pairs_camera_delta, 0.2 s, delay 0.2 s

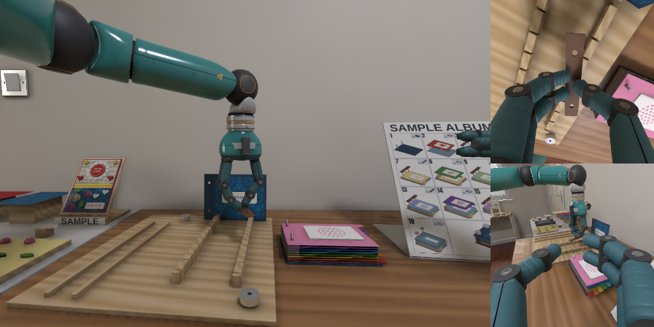R 323 -27 334, -92 -3 39, 39 -7 92, 25, tips 0 -22 145, 12 21 147, -12 21 147. L -9 79 513, 0 100 8, 96 -3 29, 2, tips 0 9 146, 12 -10 147, -12 -10 147. Base. Head 36 4. Camera 212, 0 -100 -8

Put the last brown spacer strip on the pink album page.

R: position x=+0 y=+0 z=+0 thumb thumb_x=+0 thumb_y=+0 thumb_z=+0 index index_x=+0 index_y=+0 index_z=+0 middle middle_x=+0 middle_y=+0 middle_z=+0 | L: position x=+59 y=+8 z=-24 rotation rx=+0.0 ry=+16.0 rz=+0.9 grip=-2 thumb thumb_x=+0 thumb_y=-22 thumb_z=-12 index index_x=+0 index_y=+16 index_z=-8 middle middle_x=+0 middle_y=+19 middle_z=-9 | base forward=+0 left=+0 turn_left=+0.0
